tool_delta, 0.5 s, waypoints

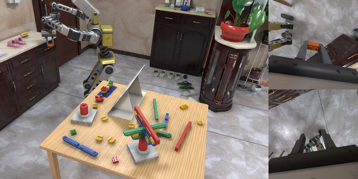R -827 690 2402, 0 100 -1, 42 0 91, 48. L -668 674 1741, 0 100 0, -97 0 -26, 31. Base. Camera 1011, 4 52 85, 100 -7 0

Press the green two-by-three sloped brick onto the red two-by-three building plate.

R500500500500500500500 L501500500500500500490 B632522687
